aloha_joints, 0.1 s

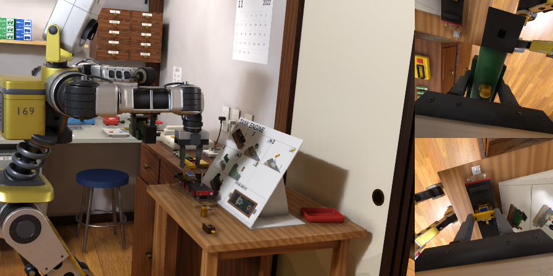R joints 91 3 -101 65 -84 80 -22, 499 24 104, 0 0 -100, 99 -10 0, 45. L joints 94 53 -88 116 -86 93 -32, 391 202 182, 0 0 -100, -100 10 0, 56. Torso joints 358. Base. Camera -321 -1549 537, 48 86 -19, 88 -48 7
[1.634, 0.932, -1.544, 2.032, -1.502, 1.624, -0.567, 0.51, 1.582, 0.046, -1.770, 1.133, -1.473, 1.400, -0.392, 0.41, 0.358, 0.000, 0.000, 0.000]

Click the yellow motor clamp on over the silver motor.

[1.634, 0.933, -1.542, 2.033, -1.500, 1.624, -0.567, 0.41, 1.569, 0.032, -1.776, 1.118, -1.481, 1.387, -0.392, 0.32, 0.358, 0.000, 0.000, 0.000]
